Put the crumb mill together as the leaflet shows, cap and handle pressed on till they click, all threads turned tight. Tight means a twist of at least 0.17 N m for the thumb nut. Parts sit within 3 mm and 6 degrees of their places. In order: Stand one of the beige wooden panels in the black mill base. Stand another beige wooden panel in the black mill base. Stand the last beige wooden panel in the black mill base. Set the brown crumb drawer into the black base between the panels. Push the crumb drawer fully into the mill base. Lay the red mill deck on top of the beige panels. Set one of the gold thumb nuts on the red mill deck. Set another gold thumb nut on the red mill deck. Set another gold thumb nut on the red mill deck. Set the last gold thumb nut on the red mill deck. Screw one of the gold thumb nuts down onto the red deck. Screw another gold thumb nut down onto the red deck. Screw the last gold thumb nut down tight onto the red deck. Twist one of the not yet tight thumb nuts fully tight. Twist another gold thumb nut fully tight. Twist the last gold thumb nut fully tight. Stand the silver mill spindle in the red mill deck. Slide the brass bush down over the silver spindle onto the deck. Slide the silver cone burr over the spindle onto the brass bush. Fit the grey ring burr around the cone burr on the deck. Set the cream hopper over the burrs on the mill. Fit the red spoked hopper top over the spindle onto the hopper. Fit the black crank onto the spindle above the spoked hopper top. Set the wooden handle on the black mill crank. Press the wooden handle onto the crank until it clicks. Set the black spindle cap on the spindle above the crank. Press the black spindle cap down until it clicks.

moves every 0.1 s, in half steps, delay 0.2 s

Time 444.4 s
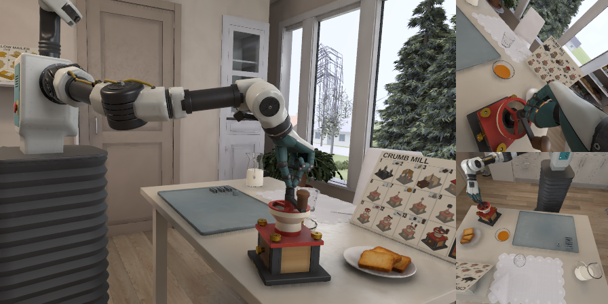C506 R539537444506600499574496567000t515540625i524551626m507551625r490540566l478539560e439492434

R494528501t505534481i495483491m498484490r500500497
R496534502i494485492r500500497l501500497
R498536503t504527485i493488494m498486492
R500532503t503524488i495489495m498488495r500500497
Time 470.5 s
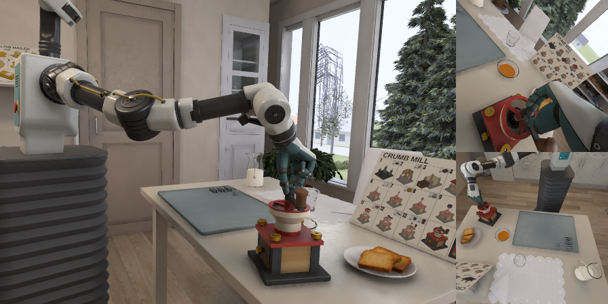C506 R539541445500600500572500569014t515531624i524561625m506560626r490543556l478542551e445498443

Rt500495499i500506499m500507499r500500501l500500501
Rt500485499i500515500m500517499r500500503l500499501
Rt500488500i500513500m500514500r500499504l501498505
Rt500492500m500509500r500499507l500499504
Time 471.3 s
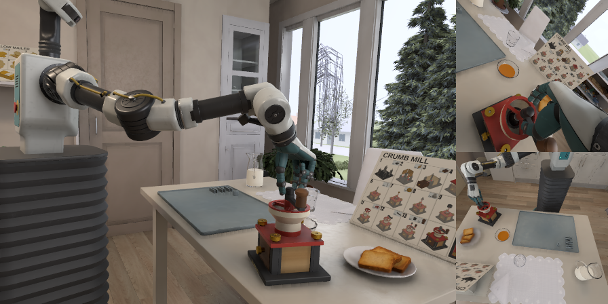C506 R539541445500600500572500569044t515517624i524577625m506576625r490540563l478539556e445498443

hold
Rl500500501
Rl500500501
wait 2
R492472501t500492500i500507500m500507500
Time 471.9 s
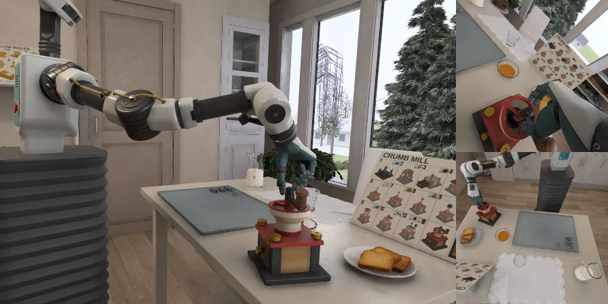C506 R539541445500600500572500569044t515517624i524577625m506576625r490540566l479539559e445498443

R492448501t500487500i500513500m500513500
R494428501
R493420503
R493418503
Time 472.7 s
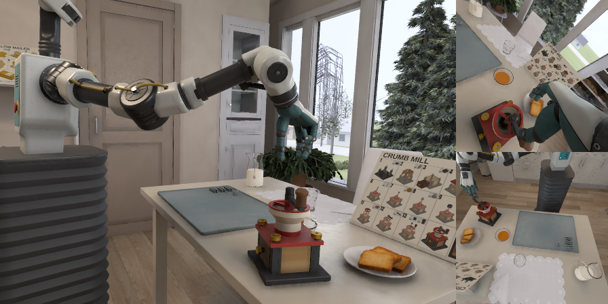C506 R539520445500600500572500569069t515505624i524589625m506589625r490540566l479539559e448491445

hold
hold
hold
hold
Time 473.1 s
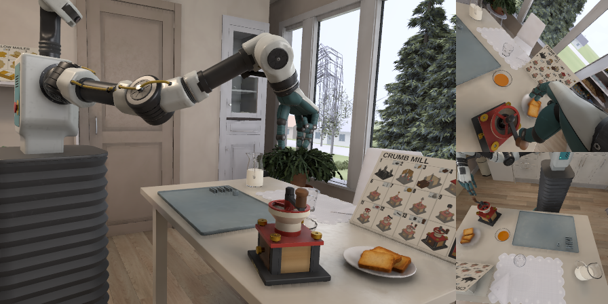C506 R539513445500600500572500569069t515505624i524589625m506589625r490540566l479539559e450489448

hold
hold
hold
hold
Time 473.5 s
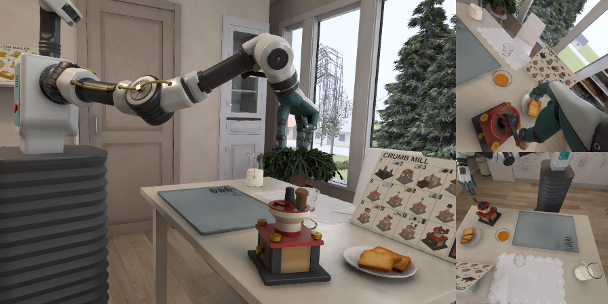C506 R539513445500600500572500569069t515505624i524589625m506589625r490540566l479539559e450489448

hold
hold
hold
hold
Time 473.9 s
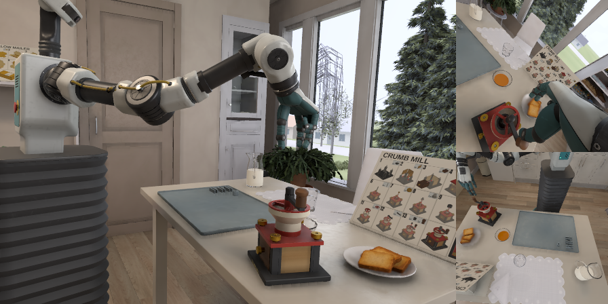C506 R539513445500600500572500569069t515505624i524589625m506589625r490540566l479539559e450489448

done
